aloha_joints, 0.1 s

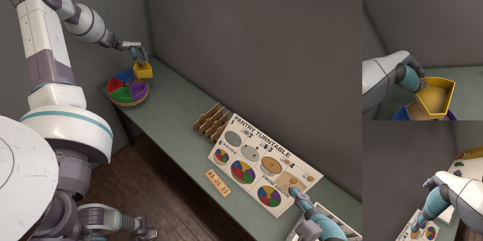R joints 73 38 -35 133 43 -93 113, 610 -46 586, 41 74 -54, 88 -48 1, 119, tips 21 -14 152, 30 130 154, 6 130 154. L joints 39 121 -102 87 52 33 99, 158 926 200, 39 -30 -87, -62 -79 0, 0, tips 22 -48 152, 34 -66 154, 10 -65 154. Torso joints 560. Base. Camera 303 -108 1024, 4 57 -82, 100 -9 -1
[0.679, 2.116, -1.779, 1.514, 0.903, 0.582, 1.731, 0.00, 0.022, -0.048, 0.152, 0.034, -0.066, 0.154, 0.010, -0.065, 0.154, 1.271, 0.658, -0.604, 2.323, 0.750, -1.623, 1.971, 1.00, 0.021, -0.014, 0.152, 0.030, 0.130, 0.154, 0.006, 0.130, 0.154, 0.560, 0.000, 0.000, 0.000]

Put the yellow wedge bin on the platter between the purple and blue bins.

[0.702, 2.105, -1.858, 1.475, 0.896, 0.664, 1.704, 0.00, 0.025, -0.074, 0.141, 0.031, -0.054, 0.148, 0.008, -0.052, 0.147, 1.271, 0.657, -0.606, 2.321, 0.748, -1.623, 1.970, 1.00, 0.021, -0.014, 0.152, 0.030, 0.130, 0.154, 0.006, 0.130, 0.155, 0.560, 0.000, 0.000, 0.000]
